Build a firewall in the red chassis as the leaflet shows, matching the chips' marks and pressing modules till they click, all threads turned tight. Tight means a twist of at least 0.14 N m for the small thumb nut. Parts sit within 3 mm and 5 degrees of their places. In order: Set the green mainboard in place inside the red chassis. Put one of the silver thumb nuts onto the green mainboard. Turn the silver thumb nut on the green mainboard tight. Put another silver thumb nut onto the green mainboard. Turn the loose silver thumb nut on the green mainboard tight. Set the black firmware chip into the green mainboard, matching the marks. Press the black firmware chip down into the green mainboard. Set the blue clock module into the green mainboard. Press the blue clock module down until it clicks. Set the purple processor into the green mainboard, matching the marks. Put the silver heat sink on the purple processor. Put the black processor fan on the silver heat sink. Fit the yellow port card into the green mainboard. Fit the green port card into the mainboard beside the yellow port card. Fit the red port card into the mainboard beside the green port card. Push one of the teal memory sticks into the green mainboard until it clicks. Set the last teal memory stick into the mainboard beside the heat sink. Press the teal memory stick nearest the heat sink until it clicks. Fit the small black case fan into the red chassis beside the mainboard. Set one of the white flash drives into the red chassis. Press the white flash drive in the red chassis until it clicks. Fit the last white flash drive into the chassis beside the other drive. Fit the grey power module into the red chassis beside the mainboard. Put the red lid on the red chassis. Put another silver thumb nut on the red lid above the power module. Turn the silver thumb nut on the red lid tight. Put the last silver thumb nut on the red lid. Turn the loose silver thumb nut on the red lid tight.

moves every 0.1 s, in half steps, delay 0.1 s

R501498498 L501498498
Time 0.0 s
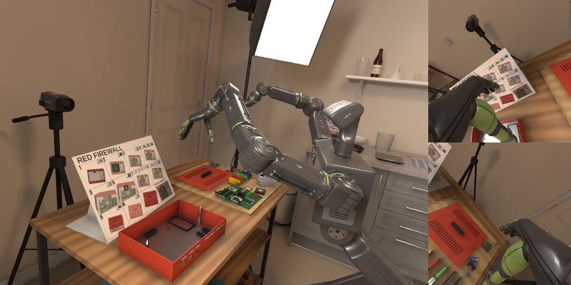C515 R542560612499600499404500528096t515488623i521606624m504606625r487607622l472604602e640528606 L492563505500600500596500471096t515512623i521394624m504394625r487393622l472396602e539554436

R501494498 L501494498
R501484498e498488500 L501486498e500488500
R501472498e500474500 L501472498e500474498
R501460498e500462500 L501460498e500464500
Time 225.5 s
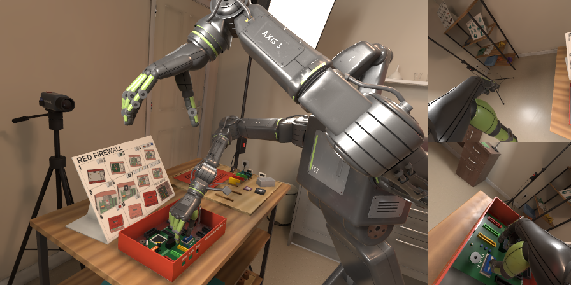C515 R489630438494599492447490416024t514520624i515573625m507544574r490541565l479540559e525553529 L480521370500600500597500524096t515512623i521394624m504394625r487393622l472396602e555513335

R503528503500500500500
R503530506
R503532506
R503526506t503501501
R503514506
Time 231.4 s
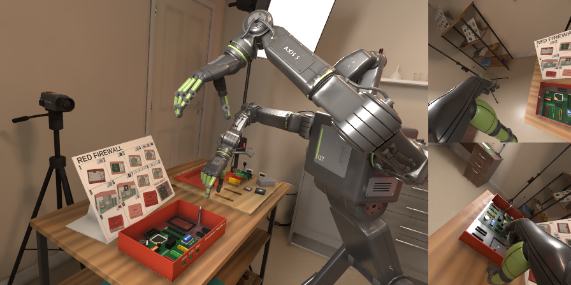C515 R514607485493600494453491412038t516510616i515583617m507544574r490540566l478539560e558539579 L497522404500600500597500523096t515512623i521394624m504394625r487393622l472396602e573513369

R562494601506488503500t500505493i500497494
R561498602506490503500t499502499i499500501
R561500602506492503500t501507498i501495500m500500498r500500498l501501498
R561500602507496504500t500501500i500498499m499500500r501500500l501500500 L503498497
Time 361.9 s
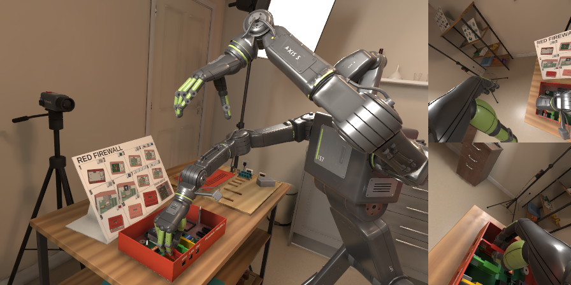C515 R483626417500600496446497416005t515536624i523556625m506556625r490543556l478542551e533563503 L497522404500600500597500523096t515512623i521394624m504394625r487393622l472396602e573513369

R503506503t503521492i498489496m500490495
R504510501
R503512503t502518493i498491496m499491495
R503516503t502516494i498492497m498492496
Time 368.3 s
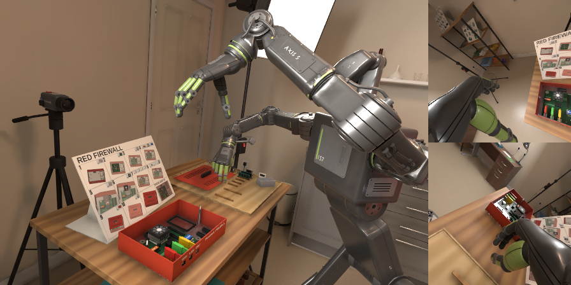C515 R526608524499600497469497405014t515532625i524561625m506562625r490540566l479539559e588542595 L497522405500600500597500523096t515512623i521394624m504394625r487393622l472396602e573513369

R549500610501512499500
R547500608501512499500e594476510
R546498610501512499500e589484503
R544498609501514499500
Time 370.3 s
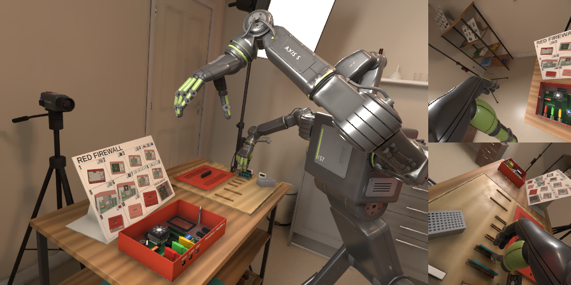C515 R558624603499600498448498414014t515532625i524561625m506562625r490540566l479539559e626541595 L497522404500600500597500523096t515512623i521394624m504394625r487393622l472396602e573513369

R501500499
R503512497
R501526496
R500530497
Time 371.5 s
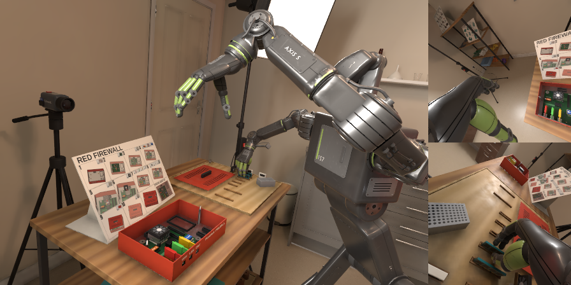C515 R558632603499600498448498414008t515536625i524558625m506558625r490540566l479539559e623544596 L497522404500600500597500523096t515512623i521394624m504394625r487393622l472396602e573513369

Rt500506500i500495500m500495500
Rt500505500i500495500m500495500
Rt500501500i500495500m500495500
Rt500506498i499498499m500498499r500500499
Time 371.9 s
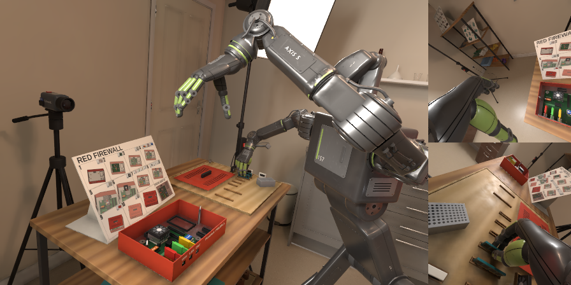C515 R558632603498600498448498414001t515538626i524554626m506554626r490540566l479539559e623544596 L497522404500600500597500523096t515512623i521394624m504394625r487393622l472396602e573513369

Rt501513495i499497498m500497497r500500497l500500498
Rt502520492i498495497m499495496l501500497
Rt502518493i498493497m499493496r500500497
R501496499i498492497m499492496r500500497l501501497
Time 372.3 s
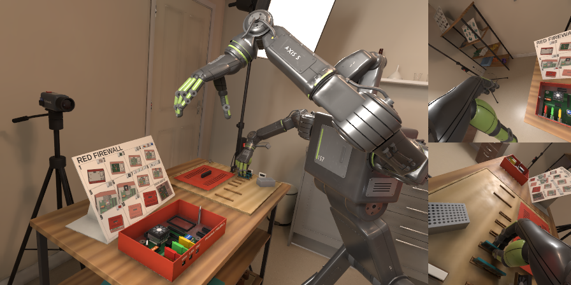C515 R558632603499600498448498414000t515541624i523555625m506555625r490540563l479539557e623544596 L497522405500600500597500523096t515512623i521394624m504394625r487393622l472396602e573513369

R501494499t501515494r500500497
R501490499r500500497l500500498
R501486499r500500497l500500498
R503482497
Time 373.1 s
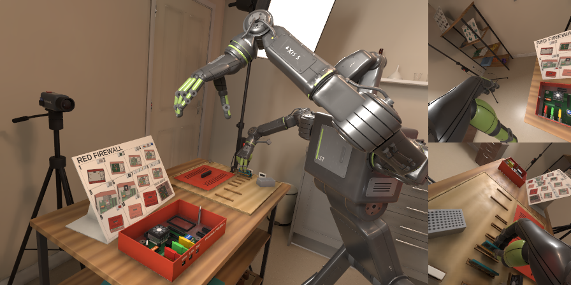C515 R558623603498600499448498414000t515541624i523555625m506555625r490541557l479540552e626541595 L497522405500600500597500523096t515512623i521394624m504394625r487393622l472396602e573513369

R501476499
R501490499
Rr500501499l500501499
hold
hold
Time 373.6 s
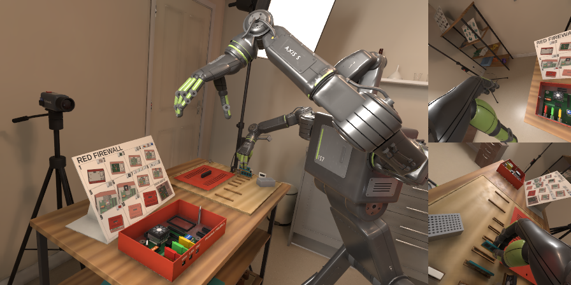C515 R558621603499600498448498414000t515541624i523555625m506555625r490542556l478542551e627540595 L497522405500600500597500523096t515512623i521394624m504394625r487393622l472396602e573513369

hold
R501498496
R503498494
R503498494
hold
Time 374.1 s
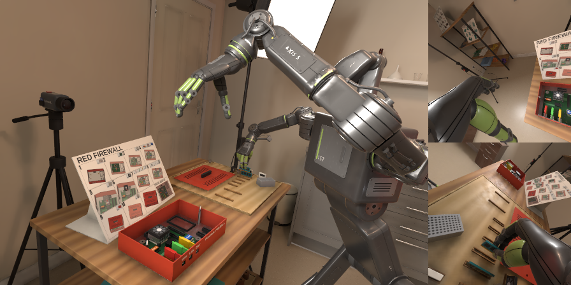C515 R558621602499600498448498414000t515541624i523555625m506555625r490542556l478542551e627540595 L497522405500600500597500523096t515512623i521394624m504394625r487393622l472396602e573513369

hold
R500472494
R495448487
R486436465
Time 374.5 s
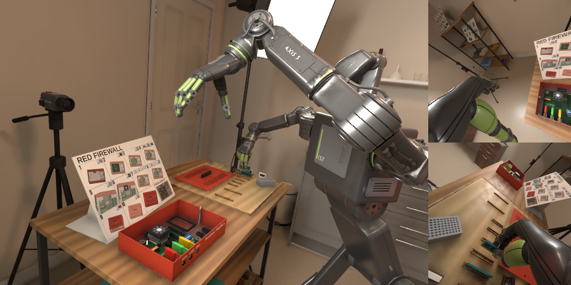C515 R557616601498600498448498414000t515541624i523555625m506555625r490542556l478542551e629538594 L497522405500600500597500523096t515512623i521394624m504394625r487393622l472396602e573513369

R475434442499500501500
R460446417499498501500
R451464403
R446482393497496500500
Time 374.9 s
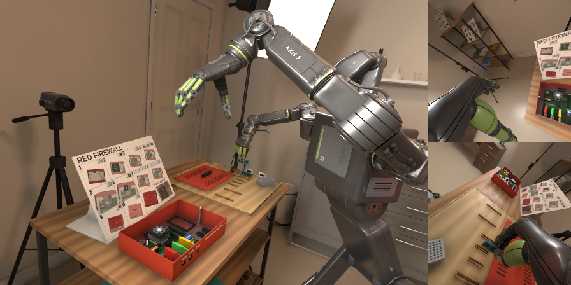C515 R549605585498600498449498414000t515541624i523555625m506555625r490542556l478542551e629534594 L498522404500600500597500523096t515512623i521394624m504394625r487393622l472396602e573513369

R444494392497492500500
R444498392499490501500
R447498392497490503500
R449496390497490503500
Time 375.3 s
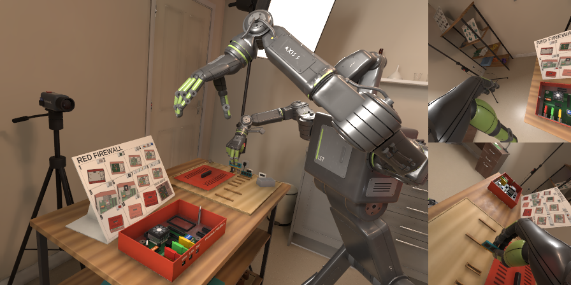C515 R537604561498600497455496411000t515541624i523555625m506555625r490542556l478542551e616535597 L497522405500600500597500523096t515512623i521394624m504394625r487393622l472396602e573513369

R447496392499490501500
R447496392499492501500
R446498390499492501500
R446498390499494501500
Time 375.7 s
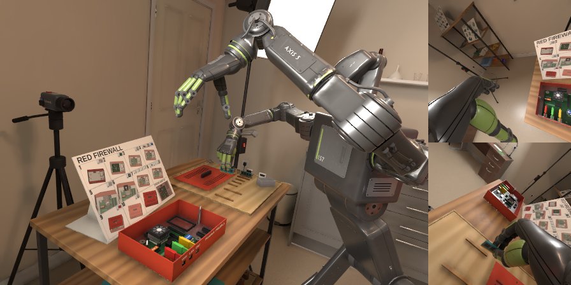C515 R525604538498600496461495408000t515541624i523555625m506555625r490542556l478542551e597539596 L497522404500600500597500523096t515512623i521394624m504394625r487393622l472396602e573513369

R447496392497494503500
R447496392
R447496392499498501500
R447496392499500501500
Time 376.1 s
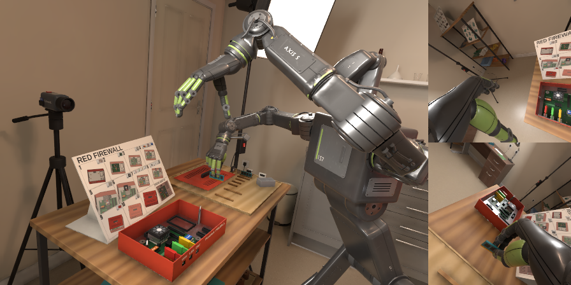C515 R512604514498600495464494407000t515541624i523555625m506555625r490542556l478542551e575546590 L497522404500600500597500523096t515512623i521394624m504394625r487393622l472396602e573513369

R447496392499502501500e406516446
R447498392499506501500
R446496393497508503500
R447498392497508503500
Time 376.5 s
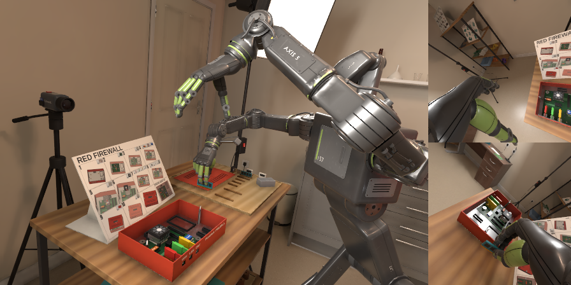C515 R500604491498600493461493408000t515541624i523555625m506555625r490542556l478542551e555550576 L497522404500600500597500523096t515512623i521394624m504394625r487393622l472396602e573513369

R447498392499510501500
R447502392499512501500
R447508395499514501500t501514495i498491496r500501500
R452526402499514501500
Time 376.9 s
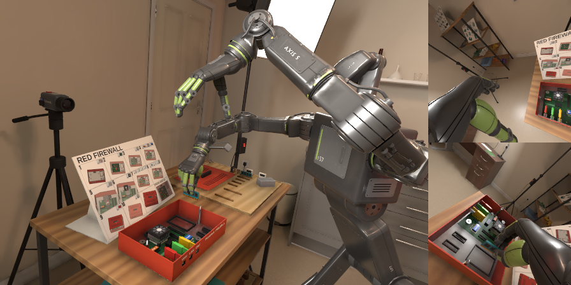C515 R488605467497600492454492412000t515541624i523555625m506555625r490542556l478542551e540553557 L497522404500600500597500523096t515512623i521394624m504394625r487393622l472396602e573513369

R460544414500512503500e462520411
R477564449500508503500e480528439
R492572485e496536469
R502572504e504536487
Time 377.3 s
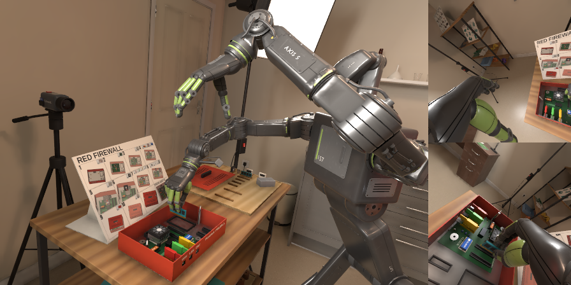C515 R482617455497600493448492415000t515541624i523555625m506555625r490543556l478542551e535558543 L497522404500600500597500523096t515512623i521394624m504394625r487393622l472396602e573513369

R503554506e504524493
R502528504e503516494
R501508501
hold
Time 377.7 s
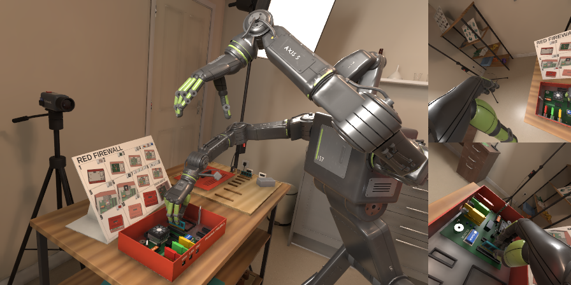C515 R482625455496600492448491415000t515541624i523555625m506555625r490543556l478542551e536562542 L497522404500600500597500523096t515512623i521394624m504394625r487393622l472396602e573513369

hold
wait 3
R503498503
hold
hold
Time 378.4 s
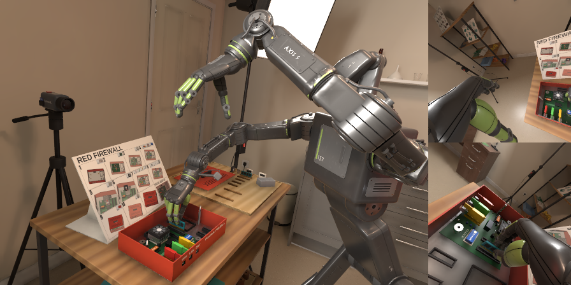C515 R482625455496600492448491415000t515541624i523555625m506555625r490543556l478542551e536562542 L497522404500600500597500523096t515512623i521394624m504394625r487393622l472396602e573513369

hold
R501500501
R501504501501502499500
R503506500
R503508500
R503506500
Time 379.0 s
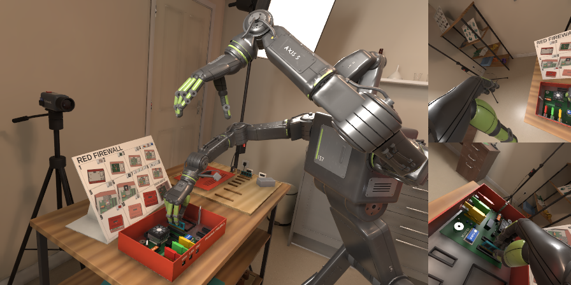C515 R482627456497600493448492415000t515541624i523555625m506555625r490543556l478542551e536563542 L497522404500600500597500523096t515512623i521394624m504394625r487393622l472396602e573513369

R503504500i499492497
R503504500
R503504500
R503504500
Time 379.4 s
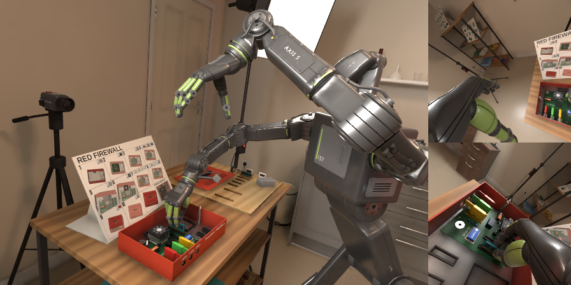C515 R482628456497600493447492415000t515541624i523555625m506555625r490543556l478542551e536563542 L497522404500600500597500523096t515512623i521394624m504394625r487393622l472396602e573513369

R503504500
hold
hold
R503498500
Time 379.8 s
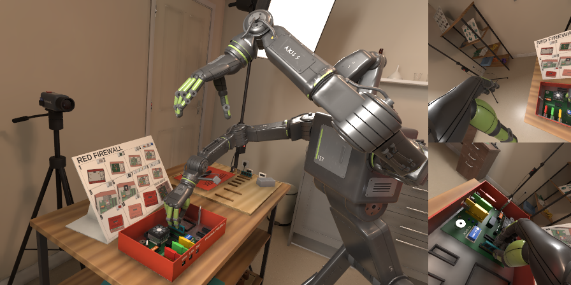C515 R482629456496600493448492415000t515541624i523555625m506555625r490543556l478542551e536564542 L497522404500600500597500523096t515512623i521394624m504394625r487393622l472396602e573513369

hold
Rt502519492i498491496m500490495
Rt504530485i497485493m499485491l501499501
Rt505536480i496482491m498482489
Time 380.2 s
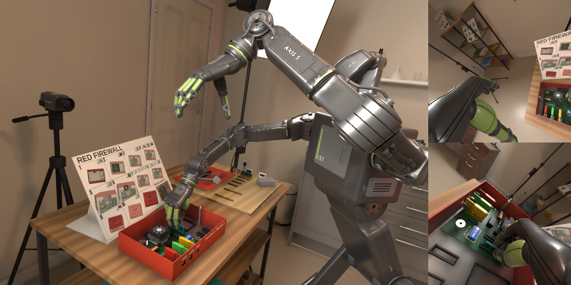C515 R482629456496600493448492415000t515541624i523554625m507555625r490543556l478542551e536564542 L497522404500600500597500523096t515512623i521394624m504394625r487393622l472396602e573513369

R501498499t505536480
R501500499503498500500
R504506498i494483492l500501499
R504514498
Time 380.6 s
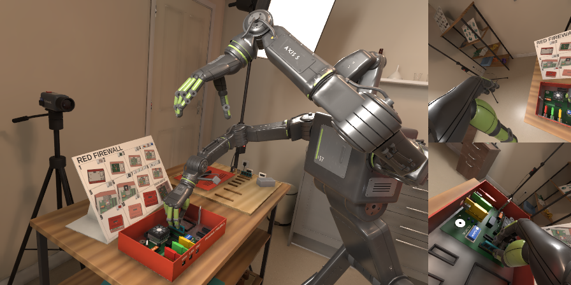C515 R481629456496600494448493415000t516541624i526554625m508554624r490543556l478541552e536564541 L497522404500600500597500523096t515512623i521394624m504394625r487393622l472396602e573513369

R503520500
R503524503t506536480i500480491
R503528503
R503528503t506537479i500482492m498483491
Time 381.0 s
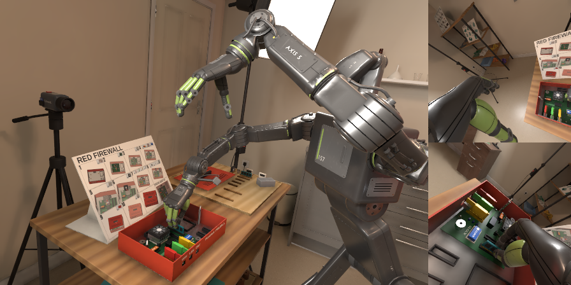C515 R481630455496600493448492415000t515541624i521554625m507554624r490543556l478542551e536565540 L498521404500600500597500523096t515512623i521394624m504394625r487393622l472396602e573513369

hold
hold
R510520501i491485492
R510512501
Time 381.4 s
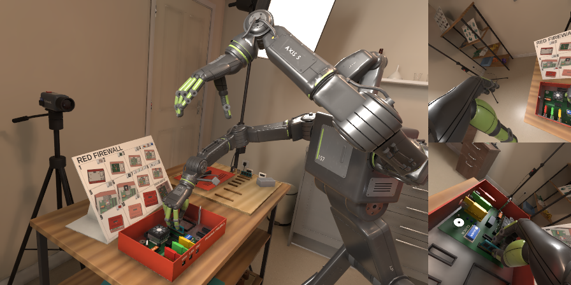C515 R481630456496600493448492415000t517541624i529553625m505553624r490543556l478542551e536565540 L498522405500600500597500523096t515512623i521394624m504394625r487393622l472396602e573513369

R507506501
R504502501i501481491
R504500501
hold
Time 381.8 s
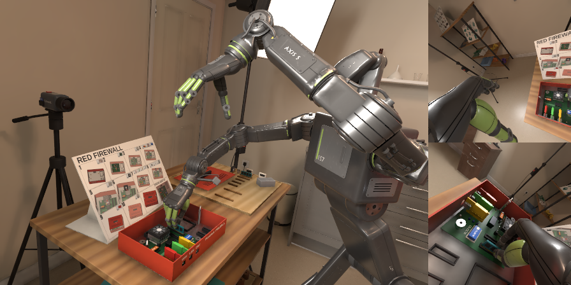C515 R481630456496600494448493415000t515542624i520555625m504554625r490543556l478542551e536564541 L497522404500600500597500523096t515512623i521394624m504394625r487393622l472396602e573513369

hold
Ri497482492m501482489
hold
R504498498
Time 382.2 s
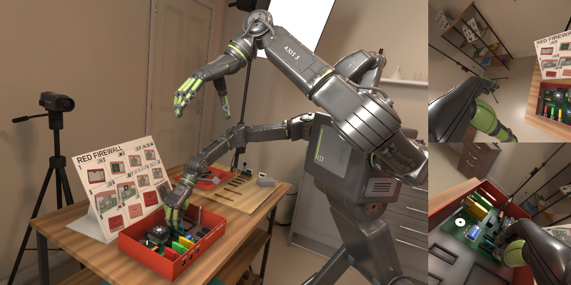C515 R482630456496600494448493415000t515542624i518555625m504554625r490543556l478542551e536564541 L497522404500600500597500523096t515512623i521394624m504394625r487393622l472396602e573513369

R503494500i503480490
R503492500
R503490500
Rt504536479i499482491
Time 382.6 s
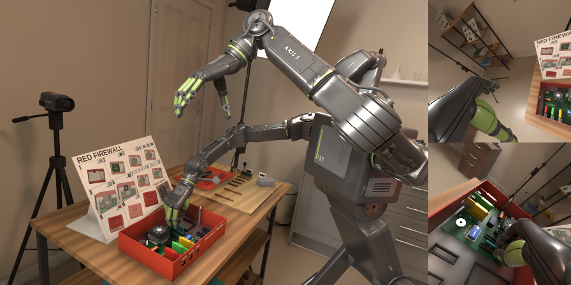C515 R481630456497600494448494415000t515542624i521554625m504554625r490543556l478542551e536564541 L497522404500600500597500523096t515512623i521394624m504394625r487393622l472396602e573513369

hold
hold
Rt501519492i499491496m501491495
Rt500499500i500499500m500499500
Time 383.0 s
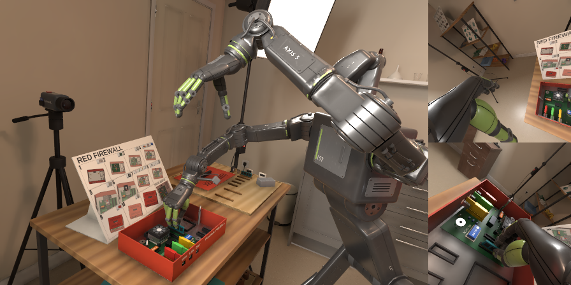C515 R481630456497600495448494415000t516542624i522555625m505554625r490543556l478542551e536564541 L497522404500600500597500523096t515512623i521394624m504394625r487393622l472396602e573513369

Rt500498500i500502500m499502500
Rt500496500i499504500m499503500
Rt500497500m499504500
Rm500503500
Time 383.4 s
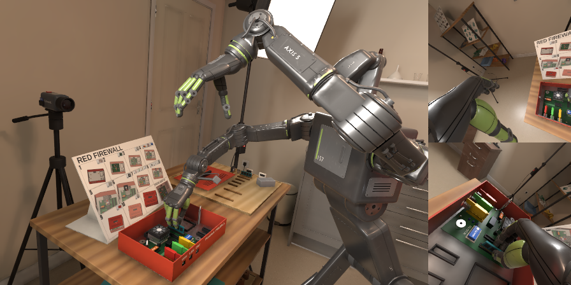C515 R482629456497600494448493415005t516538624i521559625m504558625r490543556l478542551e536564541 L498522404500600500597500523096t515512623i521394624m504394625r487393622l472396602e573513369

Rt500497500i501500500m501501500r500499502l500499502
Rt500497500i502500500r500497504l500499503
R500488500m502500500r500498507l500499505
R503470500r500500504l500499504
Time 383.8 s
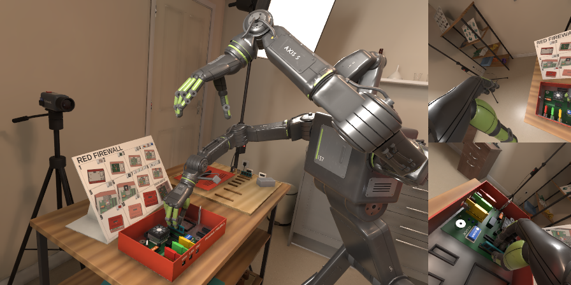C515 R482628456497600494448493415010t515535624i523559625m505559626r490541560l478541554e536564541 L497522404500600500597500523096t515512623i521394624m504394625r487393622l472396602e573513369

R503450500i501501500m501501500r500500503e495472506
R503438500r500500502l500500502
R503446500
Rr500500502l501500502
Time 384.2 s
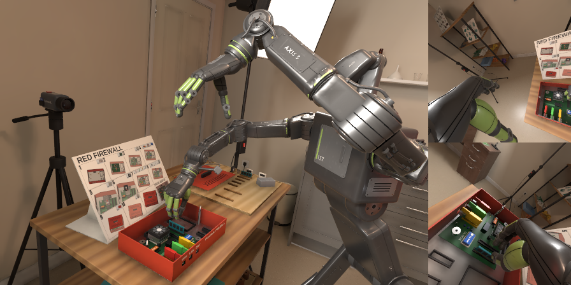C515 R482617456496600494448493415011t515534624i524560625m506560626r490541564l478541557e535558543 L498522404500600500597500523096t515512623i521394624m504394625r487393622l472396602e573513369

R503494500r500500502
hold
Rl500499501
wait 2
Rt499495501i500507502m500497497
Rt499481503i498522503m499486485
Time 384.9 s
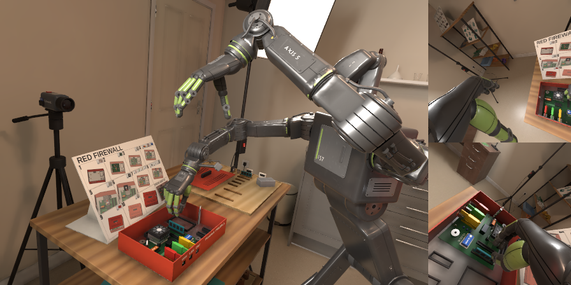C515 R482617456497600494448493415011t515534624i524560625m506560625r490541566l478540559e535558543 L497522404500600500597500523096t515512623i521394624m504394625r487393622l472396602e573513369

Rt499465501i497535501m499482467
Rt500460498i494537497m500489459
Rt501470496i495525495m501497467
Ri495512496m501501482
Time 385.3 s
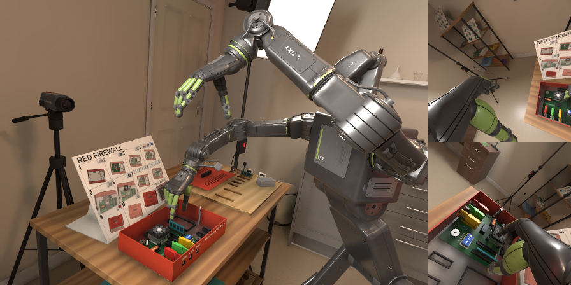C515 R482617456497600494448493415058t514497626i520599626m505542587r490541566l478540559e535558543 L497522404500600500597500523096t515512623i521394624m504394625r487393622l472396602e573513369

Rm500500493
Ri498503499m500500497
R501494501t500505501i499496500
R506476508500502500500t500511501
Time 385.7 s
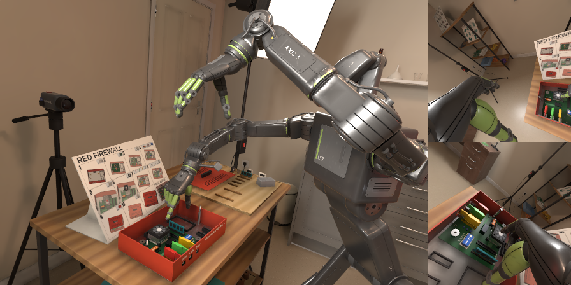C515 R482617456497600494448493415070t515488623i516603625m506543575r490541566l478540559e535557543 L497522404500600500597500523096t515512623i521394624m504394625r487393622l472396602e573513369

R514458521t500508501i500494500
R527456547500506500500t500506500i500495500
R540466572500512500500t500504501i500494501m500500499
R551478593501516499500t500514501i500485501m500500497r500500498l501500499
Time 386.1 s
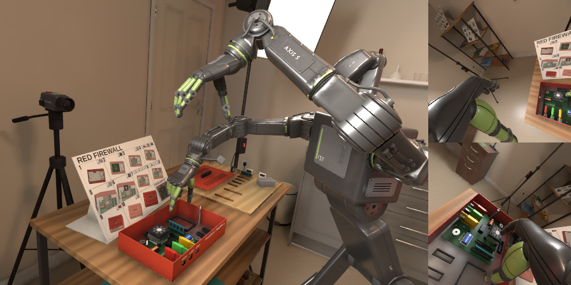C515 R486609463496600494445493417056t515498624i516595625m506543575r490541566l478540559e539553554 L497522404500600500597500523096t515512623i521394624m504394625r487393622l472396602e573513369

R555486602501516499500t500501500i499500500m500500499r500500501l501500501e556482592
R558494605501518499500m500500501e565482589
R558498605500520497500i500508499
R558500605501522496500
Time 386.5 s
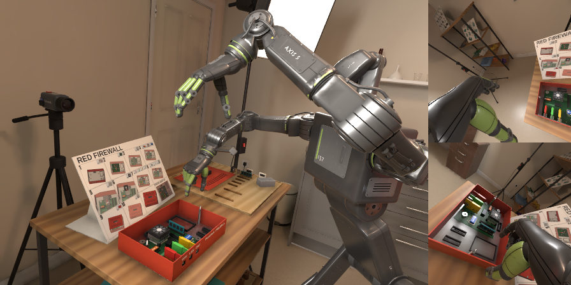C515 R497607485496600495435493425052t515501625i515593626m506543574r490541566l479539560e554550575 L497522405500600500597500523096t515512623i521394624m504394625r487393622l472396602e573513369

R558500605503524497500
R557500604503526497500
R557498604501528499500
R557498604501530499500
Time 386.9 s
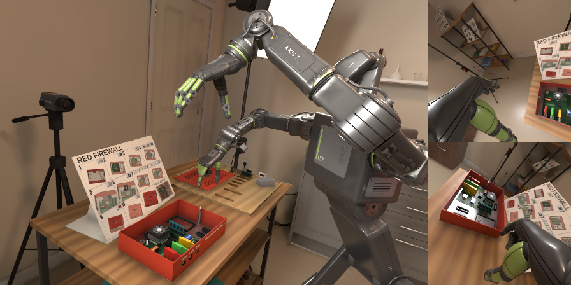C515 R509607508496600497421495438054t515500624i515594625m506543575r490541566l479539560e575546590 L497522405500600500597500523096t515512623i521394624m504394625r487393622l472396602e573513369

R558498602501532499500
R560498604501536496500
R558498605501536496500
R557498604501538499500e614470512
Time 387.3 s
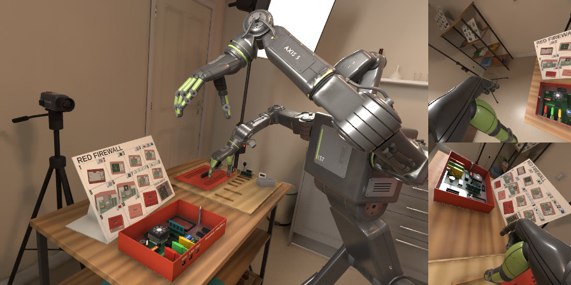C515 R521607532497600498408496460054t515500624i515594625m506543575r490541566l479539560e599538597 L497522405500600500597500523096t515512623i521394624m504394625r487393622l472396602e573513369

R557498604501540499500e612472502
R557498604501540499500e607476493
R557500604500540497500
R557498604500542497500
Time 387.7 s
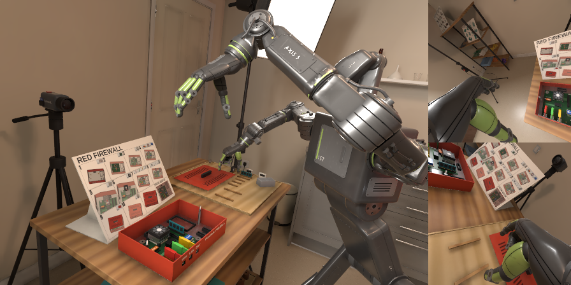C515 R534608555497600499401497489054t515500624i515594625m506543575r490541566l479539560e623533595 L497522404500600500597500523096t515512623i521394624m504394625r487393622l472396602e573513369

R558498605501540499500
R557498604501540499500
R558498605500538497500e565482470
R558498602500536497500
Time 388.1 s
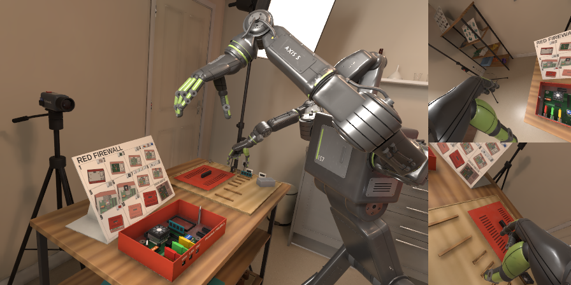C515 R546608578498600499402498520054t515500624i515594625m506543575r490541566l479539560e640527589 L498522404500600500597500523096t515512623i521394624m504394625r487393622l472396602e573513369

R557502604501534499500
R555516600501532499500
R549532591501528499500
R538548571500522500500
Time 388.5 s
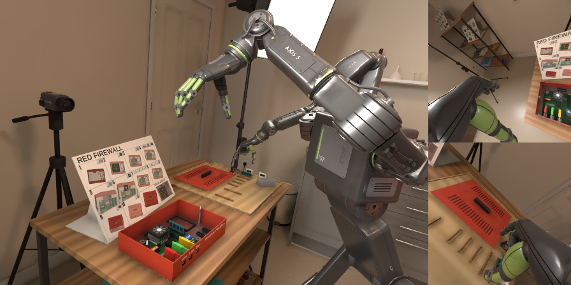C515 R558611600499600499410500543054t515500624i515594625m506543575r490541566l479539560e647525585 L498522404500600500597500523096t515512623i521394624m504394625r487393622l472396602e573513369

R529556551500514500500
R517554529501508499500
R507544510
R503524500
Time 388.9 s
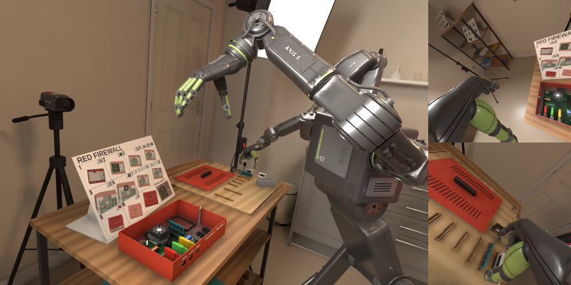C515 R563622610500600499415500552054t515500624i515594625m506543575r490541566l479539560e647533587 L498522405500600500597500523096t515512623i521394624m504394625r487393622l472396602e573513369

hold
hold
hold
hold
hold
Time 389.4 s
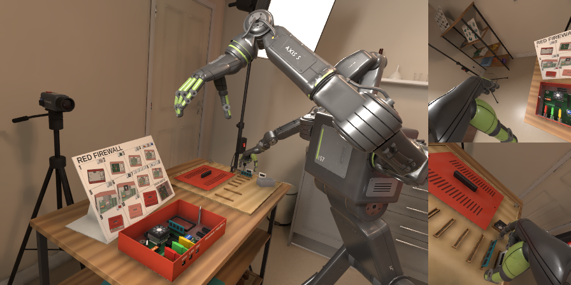C515 R563625610500600499415500552054t515500624i515594625m506543575r490541566l479539560e647534587 L498522405500600500597500523096t515512623i521394624m504394625r487393622l472396602e573513369

hold
hold
R500498497
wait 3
R501506499
R501516501500500503500
